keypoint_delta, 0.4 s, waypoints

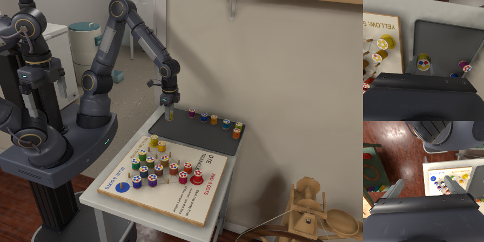R -368 420 717, 0 100 0, 35 0 94, 110. L -31 684 1095, 1 100 1, 33 -1 94, 32. Base. Camera 791, 2 55 84, 100 -4 0

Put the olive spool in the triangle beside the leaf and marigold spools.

L468501352498500490499499506 B500500500
